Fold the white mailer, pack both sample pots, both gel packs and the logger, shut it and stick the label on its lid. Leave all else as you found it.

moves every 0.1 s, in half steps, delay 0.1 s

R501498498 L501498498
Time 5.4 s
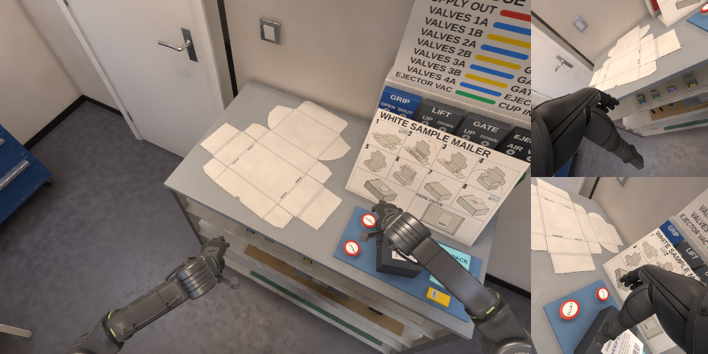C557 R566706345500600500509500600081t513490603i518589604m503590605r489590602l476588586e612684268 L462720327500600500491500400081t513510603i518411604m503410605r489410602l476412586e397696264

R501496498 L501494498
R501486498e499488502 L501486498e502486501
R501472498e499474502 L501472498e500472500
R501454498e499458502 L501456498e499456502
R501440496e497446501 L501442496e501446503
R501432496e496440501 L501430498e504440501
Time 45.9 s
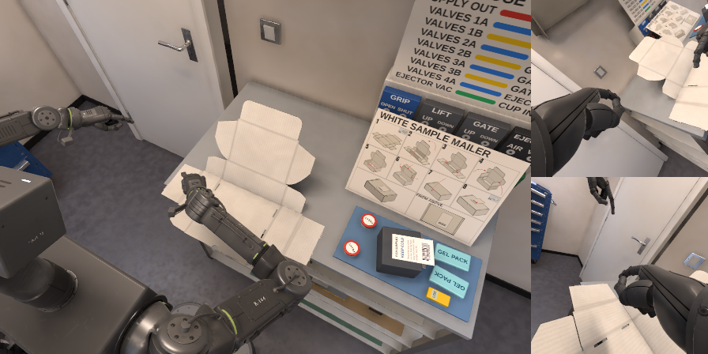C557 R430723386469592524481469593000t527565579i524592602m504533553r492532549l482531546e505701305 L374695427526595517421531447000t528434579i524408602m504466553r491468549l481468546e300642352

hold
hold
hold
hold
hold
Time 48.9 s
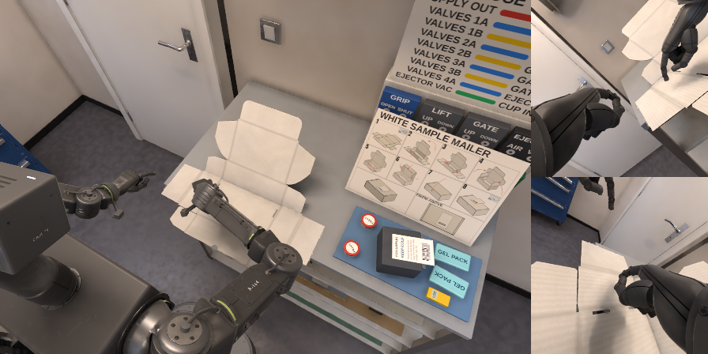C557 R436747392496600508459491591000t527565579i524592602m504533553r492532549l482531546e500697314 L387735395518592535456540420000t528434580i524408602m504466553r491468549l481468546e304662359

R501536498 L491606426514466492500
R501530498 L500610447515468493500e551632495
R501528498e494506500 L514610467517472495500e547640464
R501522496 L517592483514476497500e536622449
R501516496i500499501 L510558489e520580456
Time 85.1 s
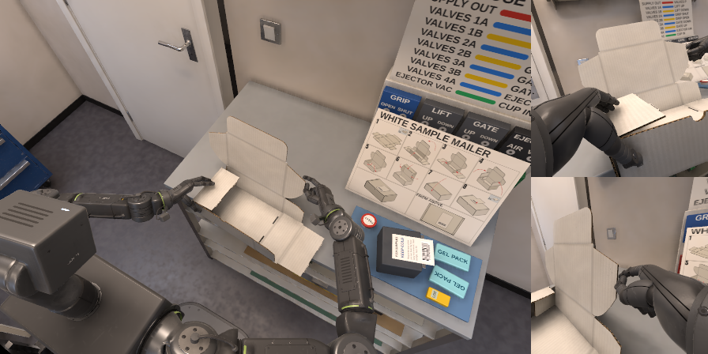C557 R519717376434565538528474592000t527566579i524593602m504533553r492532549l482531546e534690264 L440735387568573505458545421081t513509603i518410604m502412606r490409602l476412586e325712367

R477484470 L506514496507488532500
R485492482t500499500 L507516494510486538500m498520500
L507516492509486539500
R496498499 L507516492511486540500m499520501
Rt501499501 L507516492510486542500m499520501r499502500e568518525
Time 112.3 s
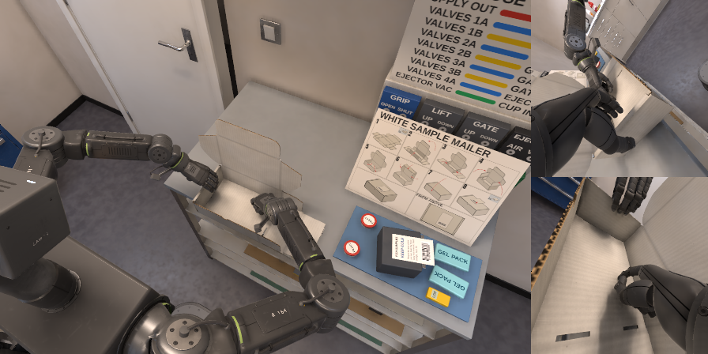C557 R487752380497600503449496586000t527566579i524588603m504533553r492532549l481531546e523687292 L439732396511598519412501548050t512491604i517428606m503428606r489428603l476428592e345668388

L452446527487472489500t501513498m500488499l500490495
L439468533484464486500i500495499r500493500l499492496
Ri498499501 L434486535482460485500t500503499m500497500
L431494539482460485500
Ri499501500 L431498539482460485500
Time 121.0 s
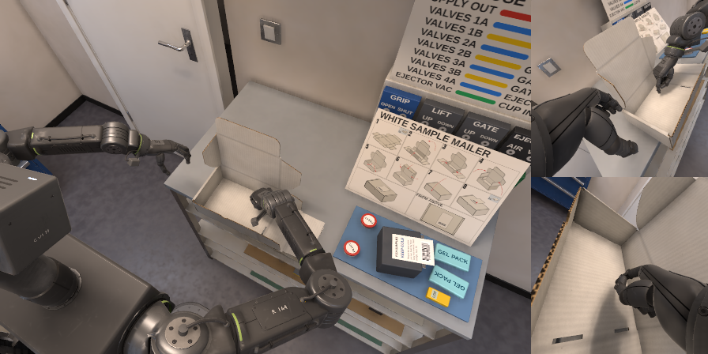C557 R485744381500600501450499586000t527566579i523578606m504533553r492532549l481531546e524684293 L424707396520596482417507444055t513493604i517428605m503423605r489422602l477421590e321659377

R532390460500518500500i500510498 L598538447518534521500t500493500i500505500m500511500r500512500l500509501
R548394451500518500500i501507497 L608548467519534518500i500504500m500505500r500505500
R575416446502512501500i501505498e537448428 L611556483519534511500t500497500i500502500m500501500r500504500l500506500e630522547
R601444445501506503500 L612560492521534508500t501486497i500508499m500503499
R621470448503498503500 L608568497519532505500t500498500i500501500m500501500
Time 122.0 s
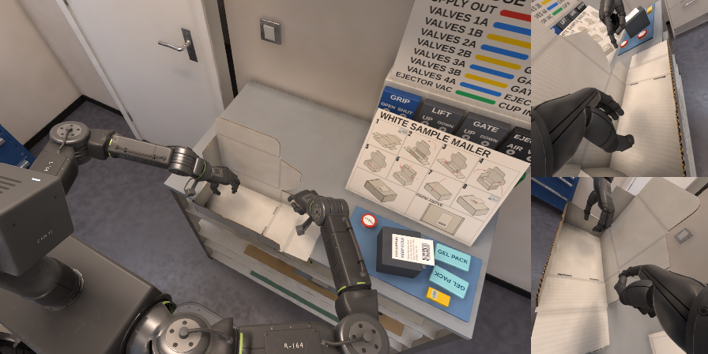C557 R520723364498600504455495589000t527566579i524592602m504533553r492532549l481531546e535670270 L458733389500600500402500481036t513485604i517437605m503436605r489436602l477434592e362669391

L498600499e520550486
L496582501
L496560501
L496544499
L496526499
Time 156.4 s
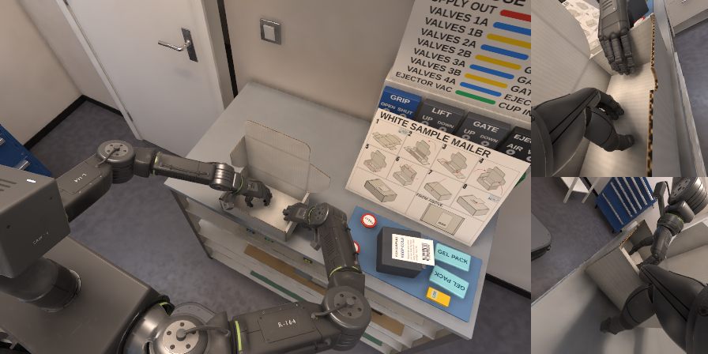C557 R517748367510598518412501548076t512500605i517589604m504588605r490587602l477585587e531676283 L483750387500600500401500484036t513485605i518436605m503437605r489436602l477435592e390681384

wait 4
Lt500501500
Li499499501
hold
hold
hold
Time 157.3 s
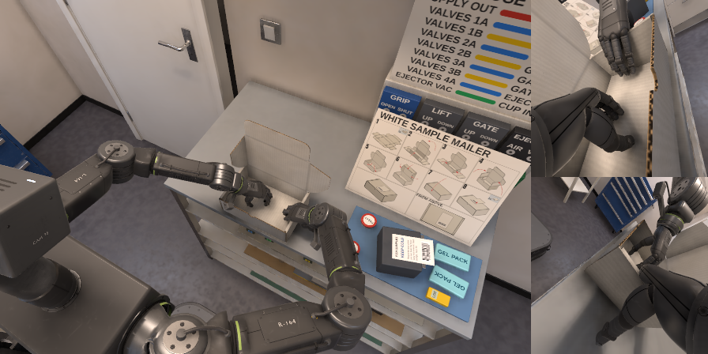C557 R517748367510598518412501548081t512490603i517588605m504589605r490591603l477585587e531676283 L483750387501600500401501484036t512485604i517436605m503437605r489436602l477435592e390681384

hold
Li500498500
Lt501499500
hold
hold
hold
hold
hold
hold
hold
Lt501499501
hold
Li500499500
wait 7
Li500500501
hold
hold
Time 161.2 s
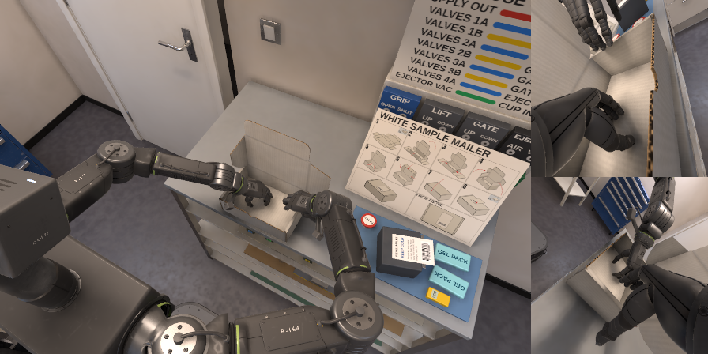C557 R517727367510598519413499549081t512490603i517588605m504589605r490591603l477585587e534667279 L483750387500600500401500484036t513485605i518436605m503436605r489436602l477435592e390681384

R554470469503536520500 Lt501498500
R557486466503540522500
R560494464503540522500 Li500501500
R560498464503540522500
R560498464504540523500
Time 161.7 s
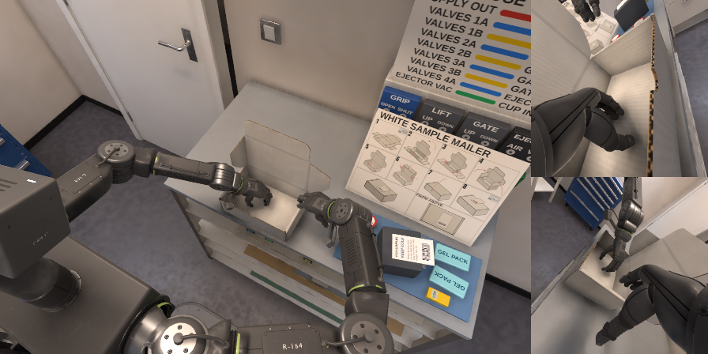C557 R526721361501598519427488567081t512490603i517588605m504589605r490591603l477585587e536665268 L483750387500600500401500484036t513485605i518436606m503436605r489436602l477435592e390681384

R559498466503540522500
R560498471503540522500
R562502493501540522500
R564506523497540520500e501504522
R566510558492538516500e501506562
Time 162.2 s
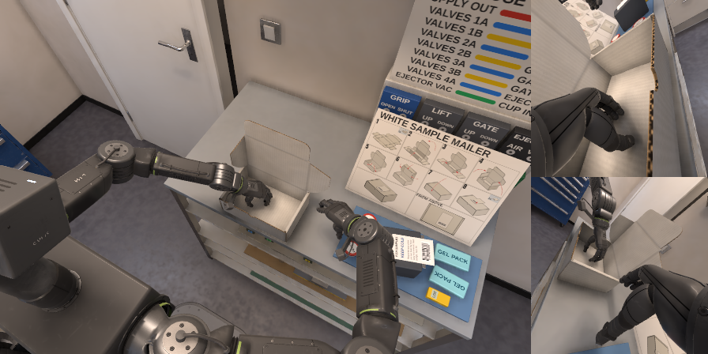C557 R538720355491597522451477584081t512490603i517588605m504589605r490591603l477585587e535665259 L483750387500600500401500484036t513485605i518436606m503436605r489436602l477435592e390681384

R566512588489534513500 Li500500499
R551512582489524507500
R530506558
R513502528496508499500
Lt501497500i500500501
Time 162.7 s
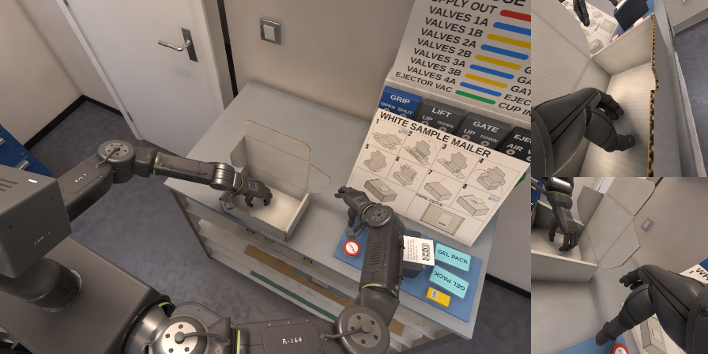C557 R549723368487597518471478593081t512490603i517588605m504589605r490591603l477585587e535667274 L483750388500600500401500484036t513485605i518437605m503436605r489436602l477435592e390681384

hold
L496518499501500498500
R499500502500500500500
hold
R495502509 Lt501497500
R481506536500502500500 Li500499500
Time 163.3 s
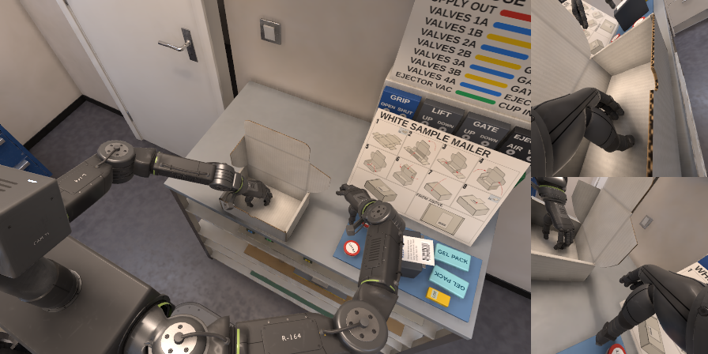C557 R550723369487598518473479594081t512490603i517588605m504589605r490591603l477585587e535667275 L483750387500600500401500484036t513485605i518437605m503436605r489436602l477435592e390681384

R464510557500506500500
R455510547500510500500 Lt501497500
R451506518500514500500
R452500485500518500500
R455496466500524500500
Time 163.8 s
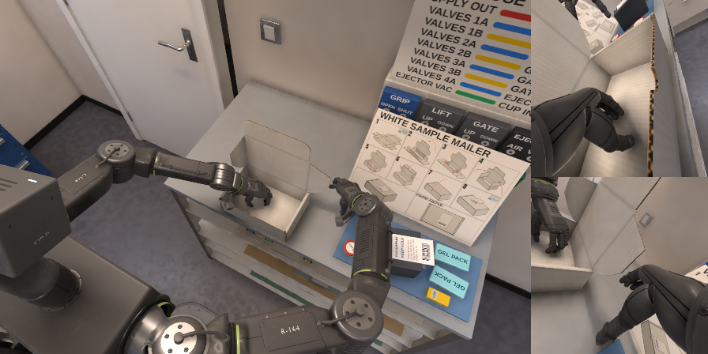C557 R544724376488598518477479595081t512490603i517588605m504589605r490591603l477585587e534668279 L483750388500600500401500484036t513485604i518437605m503436605r489436602l477435592e390681384

R453496459500532500500e512454445
R448494462500538500500i501502499
R438490467500540500500
R431488473501540503500i502504499 Li501498501
R428482480502540501500 Lt501496500
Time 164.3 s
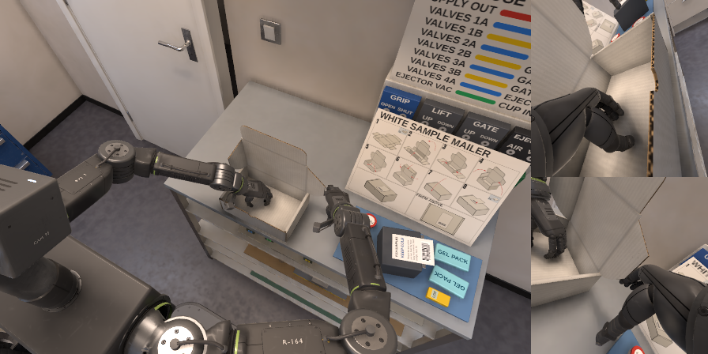C557 R536724369493598520498480598081t512490603i516585605m504589605r490591603l477585587e536659268 L483750387500600500401500484036t513486604i517437605m503437605r489436602l477435592e390681384

R431478490502540501500i502506498 Lm501499501
R436476500503534499500
R440472508503526499500i501503499 Lt500496500m500500501
R441466515505514498500 Li500497501m499500500
R441462521
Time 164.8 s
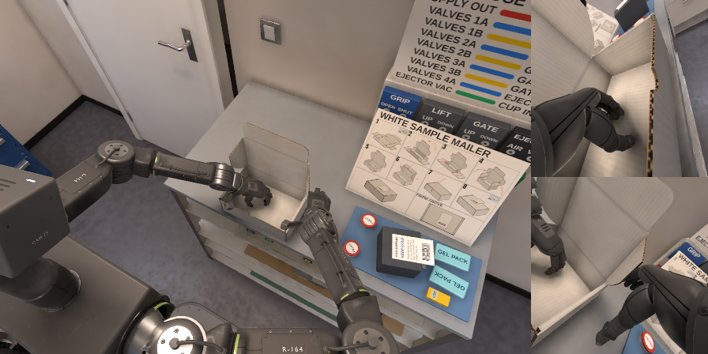C557 R523720366497598521522480595081t512490603i518591603m504589605r490591603l477585587e536660265 L483750388501600500401501483036t513485604i518437605m504436605r489436602l477435592e390681384

R440462536506500496500i501500500
R442468549507498494500i502500500 Lt500495500i501497500
R448476562509502488500
R458484570505508485500 Li501496500m501500500
R472492571505512487500i503503499
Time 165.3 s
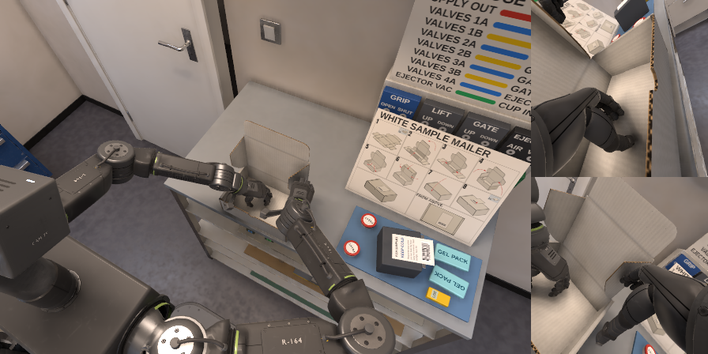C557 R512714373501597525524475594081t512490603i517588604m504589605r490591603l477585587e536662272 L483750387501600500401501483036t513485604i518437605m503436605r489436602l477435592e390681384

R483496564501512492500
R492498544501510496500i502503499
R500498517500504500500
R508498477500496506500e508488473
R514494443498486512500i500503499
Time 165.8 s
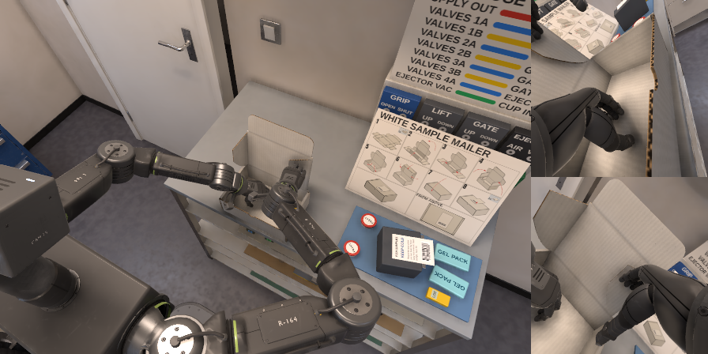C557 R508712383508596526529472592081t512490603i519589604m504589605r490591603l477586587e533664284 L483750388500600500401500483036t513485605i518436605m504436605r489436602l477435592e390681384

R527490425496480518500 Lm500501500
R540486419494476523500
R555482426491474524500i499501500 Lt500497500
R566474437490474526500i499500500 Li500498501
R575464453490480528500i499499500
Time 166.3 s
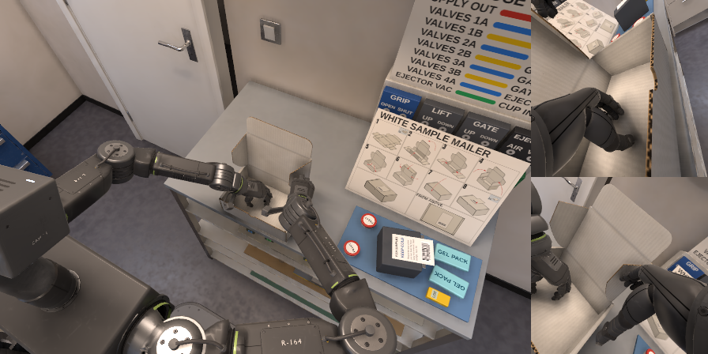C557 R513711370494597523520478596081t512490603i519591603m504589605r490591603l477586587e536659268 L483750387500600500401500483036t513485604i518436605m504436605r489436602l477435592e390681384

R576458468492486529500i499499501
R556464482496492522500 Li500498500
hold
hold
hold
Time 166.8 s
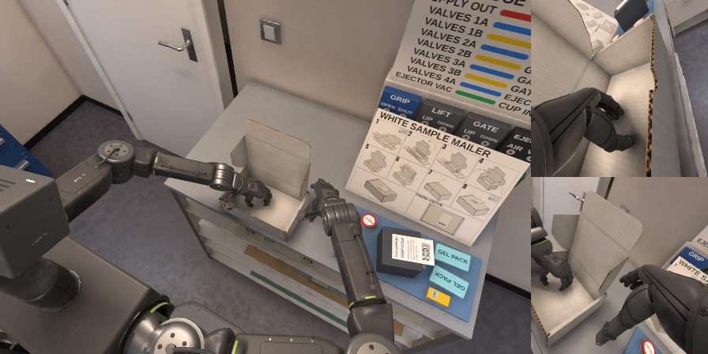C557 R525704363477596517513486598081t512490603i518588605m504589605r490590603l477586587e536654260 L483750387500600500401500484036t513485604i518436605m504437605r489436602l477435592e390681384

Lm500499500
hold
R500492506500504500500t500503501i500497501m500497500r500496500l500497502
R494460528500514494500t500508501i500491501m500491500r500491500l500492504
R488426551502524490500t500511501i500489500m500488500r500489499l500490504
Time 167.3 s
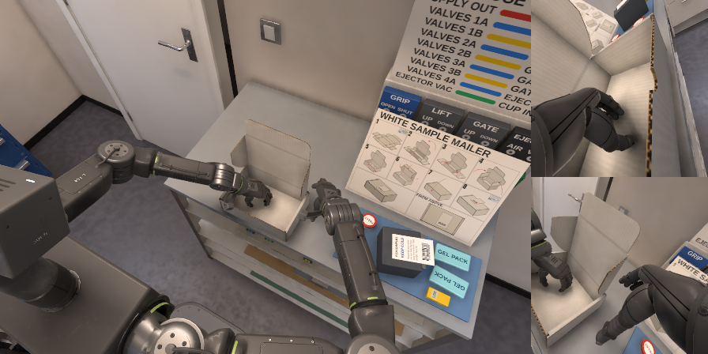C557 R525703364476596518514486598081t512492604i517585605m504587605r490588603l477584588e536654259 L483750387500600500401500484036t512485604i518436605m504436605r489436602l477435592e390681384

R483398570502532484500t500512500m500488500r500490499l500490503e500458558
R479388580502532482500t500511500i500496498m500488500r500489500l500490501
R474388588501528479500t500511500i500494499m500488500r500488500l500488500
R468392593501520475500t500512500i500489500m500488500r500488500l500495500
R464400600500514472500t500510500i500488500m500495500r500493500l500495500
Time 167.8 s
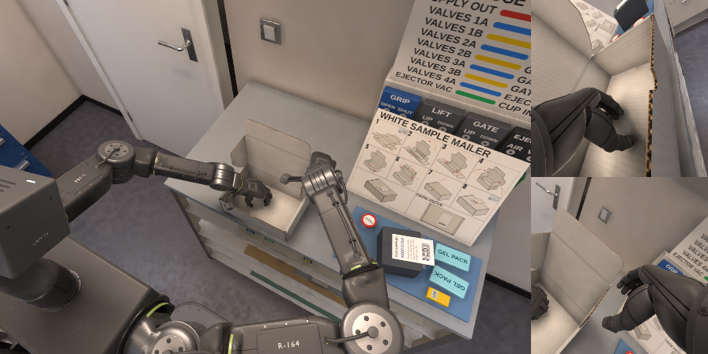C557 R522684377490597521530483594047t512510605i517571605m504567605r490569602l477566591e536647271 L483750387500600500401500484036t512485604i518436605m504436605r489436602l477435592e390681384

R461412601500510472500t500503500i500495500m500495500r500495500 Lm499500501
R463446601499506478500t500503500i500496500r500496500e460456609
R468482595502502484500t501504499
R476528566t501513497i500492499m500496499
R483560534504500495500t500503500i500498500m500499500
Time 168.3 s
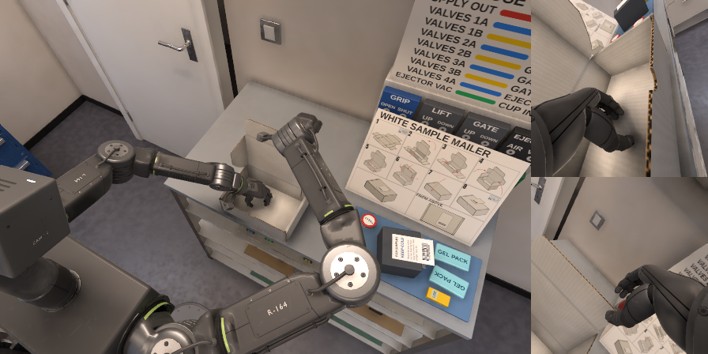C557 R516672397506598521533478592029t513519604i517561605m504560605r490561602l477563592e530638292 L483750387500600500401500484036t512485604i517436605m503436605r489436602l477435592e390681384

R488582509t500497501i500501500m500501500
R491586495507500498500
R496574492515500495500 Lt501497500
R498558495525500490500 L496518501
R498540499536500488500
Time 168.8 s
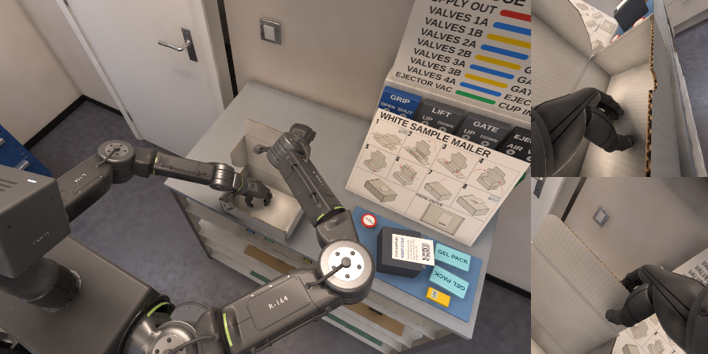C557 R514686399509596526532473591029t513519605i517561605m504561605r490561602l477563592e530644296 L483750387500600500401500484036t512485604i517436605m503437605r489436602l477435592e390681384

R498526499542500485500 Lm500499500
R496518499546500485500e511554474 Le498510495
R494512493547500483500
R490508486547498483500 Li500499501
R489506479547498483500 Lt501498500
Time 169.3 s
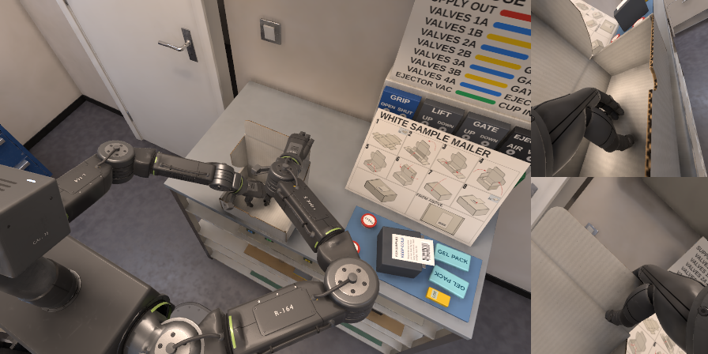C557 R514690399519584551528445579031t513518605i517561605m504561605r490561602l477563592e532655291 L483750387500600500401500484036t513485604i518436605m503436605r489436602l477435592e390681384

R489506477547500483500
R490506479549500484500t500501500
R493508485549500484500 Lm500501500
R496510488549500484500i501498500e492558486 Li500499500
R500510489549500484500t500502499
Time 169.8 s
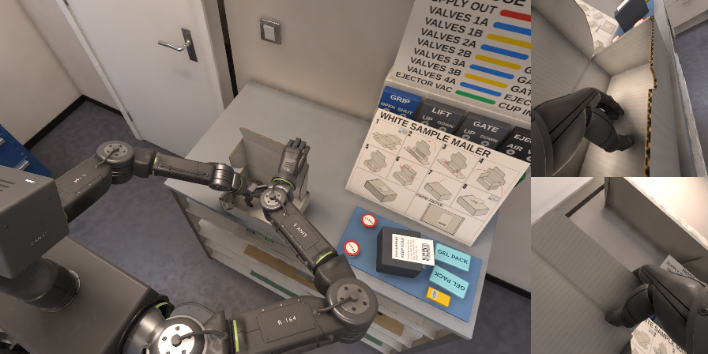C557 R512690395527561574520421558033t512516605i517562605m504561605r490561602l477563592e533667285 L483750387501600500401501484036t512485604i518436606m503436605r489436602l477435592e389681384

R499512491549500484500t500503499i500497500
R499514491549500484500t500504499
R499514491549500484500t501506500m500499500r500495500l500495500
R499516491547498483500t501509499i499496499m500498499 Li500501500
R497520490542498485500 Lt501499501
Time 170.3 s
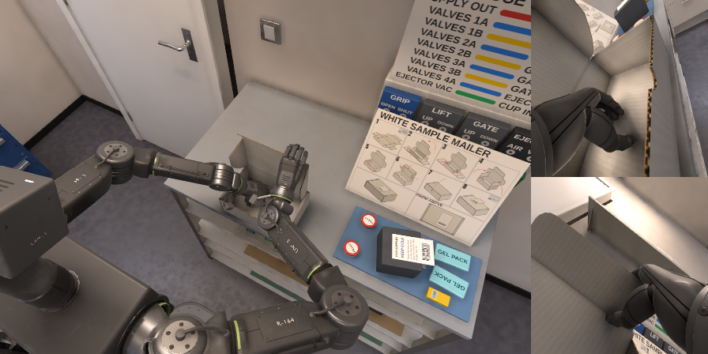C557 R511690394532532589511405530032t512517604i518562605m504560605r490558602l477560592e531677284 L483750387501600500401501484036t513484604i518436606m503437605r489436602l477435592e390681384

R495532485529500489500t501507499
R490540479515500495500
R488542474496500501500t501504499e500510489
R486530469481500506500t500494501i500501501m500502501r500505500l500505500e508494477 Lt501500500
R487506465471500511500e519474466
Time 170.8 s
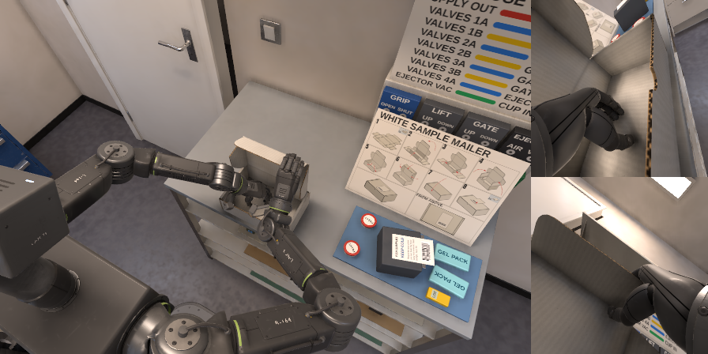C557 R509695390532519593506402518022t513525603i517560605m504559604r490556602l477558592e528683284 L483750387500600500401500484035t513484605i518436606m503437605r489436602l477435592e390681384

R491494473475502510500
Li500501500
Lm500499500
Ri500498500
hold
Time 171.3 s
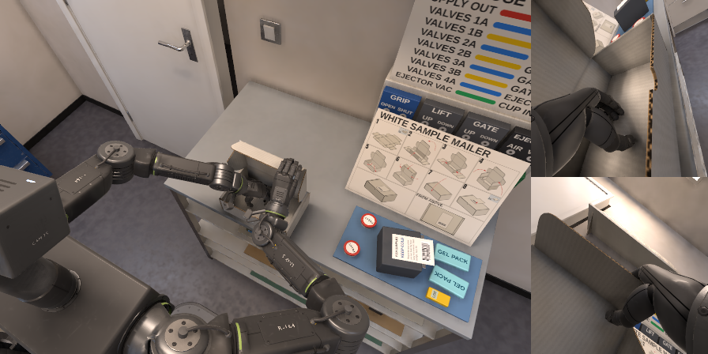C557 R507695386532532589511405530031t513518604i518562606m504561605r490561602l477563592e530680279 L483750387500600500401500484036t513485604i518436605m503437605r489436602l477435592e390681384

hold
R500500500 L500500500
hold
hold
Ri500498500
hold
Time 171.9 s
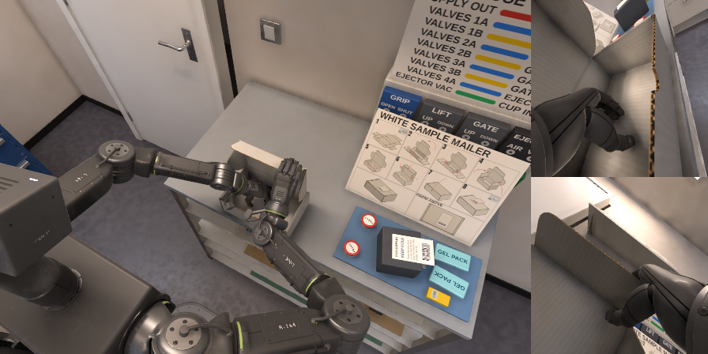C557 R508695386532532589511405530031t513518604i518561606m504561605r490561602l477563592e531680279 L483750388500600500401500484037t513486605i518437605m503436605r489436602l477435592e390681384

R496488492496500501500 L496504499t500498500
R488460474485500505500 L494512500
R479448458478500507500 L491518501500502500500i500499500
R471472447481498506500i500500499
R469512450485498505500 Lt499498500
R476550461483498506500e501506481 Lt499499500
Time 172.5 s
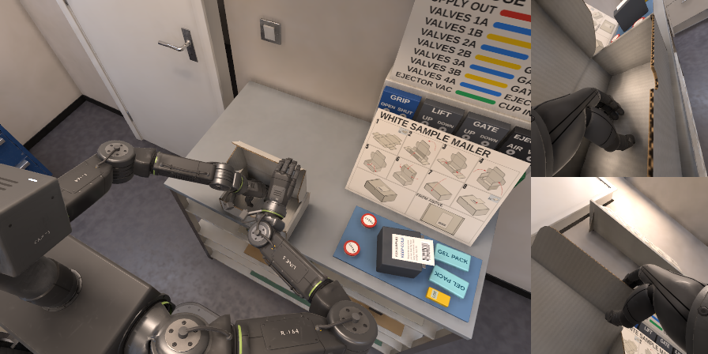C557 R505689380531541586514409538030t513518604i518560605m504561605r490561602l477563592e533676275 L483750388500600500401500484036t514484604i518436605m503436605r489436602l477435592e389681384

R486570480478500507500e498510493
R498580499471500511500e498504506 Lt499500500m500501500
R510580521466500511500m499499500 Lt498500500i500501500
R520576537461500513500i500496500 Li499502500
R529572553461500513500i500494500m500495499 Lt498501500
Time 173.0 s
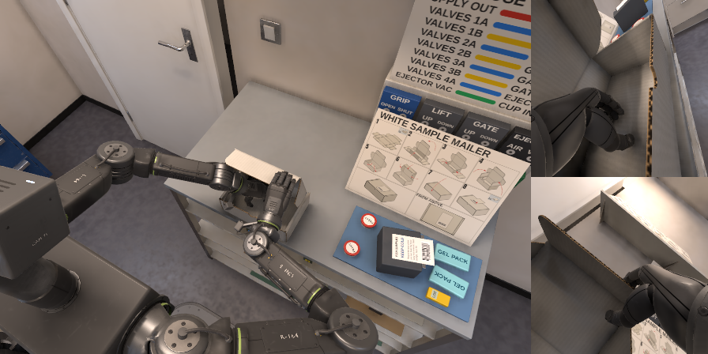C557 R503700376528554579518416551035t513518604i518565605m504565606r490563602l477563592e533676273 L483750388501600500401501484036t513484604i518435605m503436605r489436602l477435592e389681384

R535564562465500515500i500493500m500488499 Li500503500
R525534548477500511500t500501500m500490499r500497500 Lt499502501
R499500502492500504500i500501500m500493499 Lt499501501i501503500
R476472461503500499500m500497500e508488477 Li500502500
R465452438508500496500m501500500e509486463 Lm500499500
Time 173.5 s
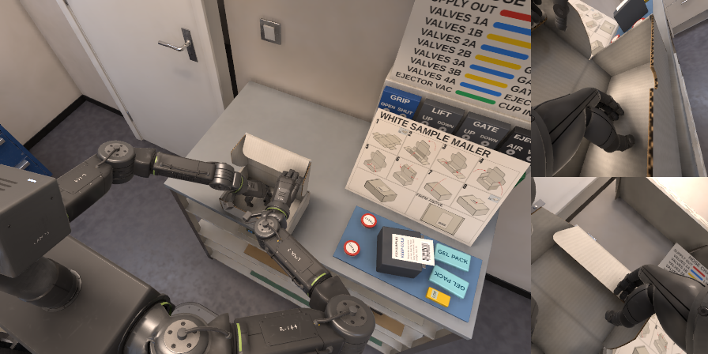C557 R507710384524570567523429566027t513518605i518558605m503557605r490561602l477563592e532676278 L483750388500600500401500484035t513485604i518436605m503437605r489436602l477435592e389681384

R470438431505500498500i500501500m500503501e513474454 Lt498501500
R490428428495500502500m500504501r499500500e517454436
R519428424483498505500m500504501e516436414
R555438424471496509500e513422390 L493518502
R584454428464494510500m500501500e504420378
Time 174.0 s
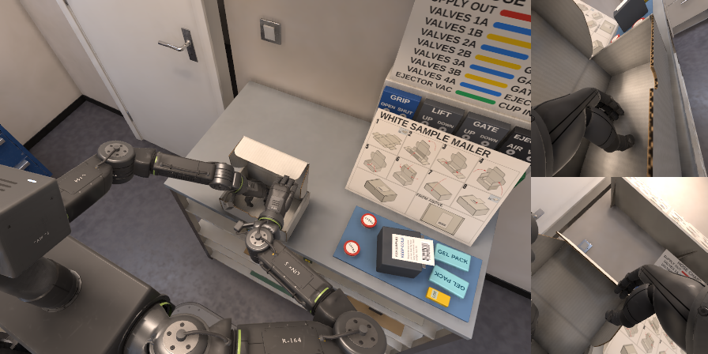C557 R504699371524570567523429566030t513518605i518560605m503560605r489561602l477563592e535670268 L483750388500600500401500484036t513485604i518436605m503437605r489436602l477435592e389681384

R604472436459492513500r501500500 Lt498501501
R614484444457490514500
R618490450456490516500 Lt497501501
R605490457462490516500
R570490472
